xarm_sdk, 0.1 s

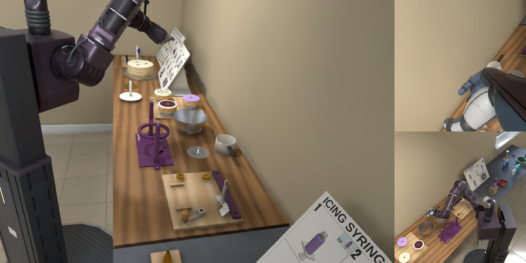R 554 -115 450, 95 9 -31, -5 -91 -41, 29, tips 13 10 105, 13 67 105, 5 37 63, -9 34 55, -18 33 50. Base. Camera -501 -875 707, 77 41 -48, 52 -85 10
arm.set_servo_cartesian([554.4, -114.9, 449.6, -126.7, -59.0, -52.2])
arm.set_gripper_position(307)
arm.move_thumb(12.8, 10.2, 104.5)
arm.move_index(13.0, 67.2, 105.2)
arm.move_middle(5.0, 36.5, 62.7)
arm.move_ring(-8.5, 34.0, 55.4)
arm.move_little(-18.0, 32.5, 50.3)
base.move(0.0, 0.0, 0.0)

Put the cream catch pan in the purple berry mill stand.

arm.set_servo_cartesian([554.8, -121.5, 429.5, -123.4, -50.4, -58.9])
arm.set_gripper_position(174)
arm.move_thumb(12.8, 13.2, 104.5)
arm.move_index(13.0, 62.2, 105.2)
arm.move_middle(5.0, 36.5, 61.7)
arm.move_ring(-8.5, 33.0, 55.4)
arm.move_little(-17.9, 32.5, 48.5)
